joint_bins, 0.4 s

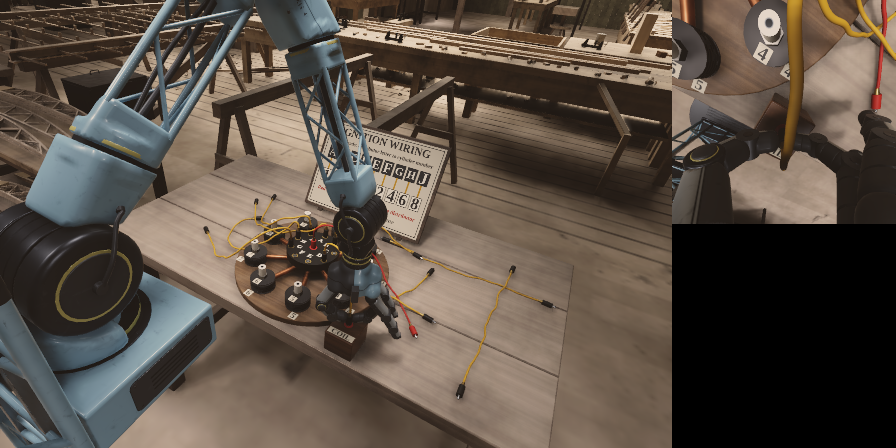R joints 3 41 -31 133 65 22 -27, 459 -233 936, 1 0 -100, 43 -90 1, 7, tips 0 -17 157, 30 103 172, 0 13 160, -30 104 172. Torso joints 644. Base. Camera -123 -454 1621, 75 35 -56, 46 -88 6

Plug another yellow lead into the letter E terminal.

116 120 114 129 111 137 144 0 128 128 128 128 125 129 128 128 128 128 125 129 128 128 128 128
